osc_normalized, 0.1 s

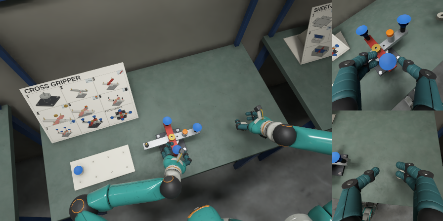R 466 -301 171, 62 8 -78, 13 -99 0, 36, tips 0 -27 146, 12 26 146, -12 26 147. L 436 0 126, 64 -35 -68, -63 -74 -21, 45, tips 0 32 145, 12 -30 146, -12 -30 146. Base. Camera 198 133 1108, 39 -13 -91, -30 -95 1

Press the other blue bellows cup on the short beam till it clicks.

[0.000, 0.000, 0.000, 0.000, 0.000, 0.000, 0.42, 0.000, 0.000, 0.000, 0.000, 0.000, 0.000, 0.000, 0.000, 0.000, 0.000, 0.000, 0.000, 0.000, 0.000, 0.000, 0.28, 0.000, 0.000, 0.000, 0.000, 0.000, 0.000, 0.000, 0.000, 0.000, 0.000, 0.000, 0.000]
